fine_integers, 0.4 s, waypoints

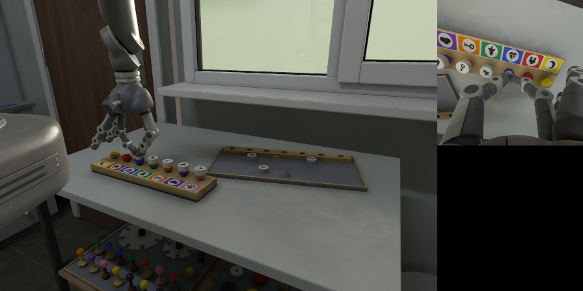R 535 66 73, 0 0 -100, 6 100 0, 0, tips 0 -14 175, 30 117 164, 0 9 176, -30 117 164. Base. Camera -116 -360 351, 90 27 -35, 28 -96 -2
53481,6579,7343,1011,31399,-9,33,0,-1413,17476,3034,11661,16391,0,949,17622,-3034,11688,16376,0,0,0

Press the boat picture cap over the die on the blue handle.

53533,6406,8874,1013,31404,-6,1662,0,-2080,17579,3034,12519,15656,0,1933,17828,-3034,12446,15644,18,0,0
